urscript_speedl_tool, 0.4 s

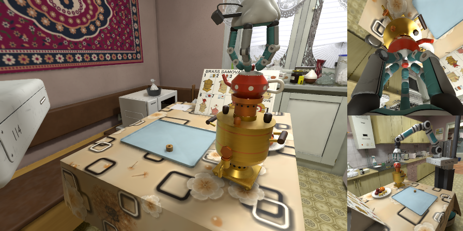R 205 28 451, 9 99 10, 64 -13 76, 30, tips 0 -24 146, 21 -7 146, 13 18 146, -13 19 147, -22 -7 147. Base. Camera 1135, -1 35 94, 100 3 0

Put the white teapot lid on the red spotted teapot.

speedl(in_tool([0.002, 0.000, -0.110, 0.00, 0.00, 0.00]), a=5)
rq_move(170)
set_thumb([0.000, -0.034, 0.000])
set_index([0.034, -0.011, -0.001])
set_middle([0.020, 0.028, 0.000])
set_ring([-0.019, 0.025, 0.000])
set_little([-0.031, -0.010, 0.000])
set_base([0.000, 0.000, 0.000])
